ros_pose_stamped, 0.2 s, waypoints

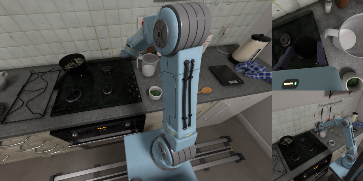R 638 70 171, 66 -10 -74, -13 -99 1, 69. Base. Camera 13 171 597, 60 -11 -79, -19 -98 0
pose: {position: {x: 0.6376, y: 0.0696, z: 0.1714}, orientation: {x: 0.932, y: -0.057, z: 0.357, w: 0.030}}
gripper: {position: 0.0693}
base: {forward: 0.0000, left: 0.0000, turn_left: 0.000}

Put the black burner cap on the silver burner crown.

pose: {position: {x: 0.6595, y: 0.1301, z: 0.1525}, orientation: {x: 0.934, y: -0.034, z: 0.354, w: 0.016}}
gripper: {position: 0.0597}
base: {forward: 0.0000, left: 0.0002, turn_left: 0.000}
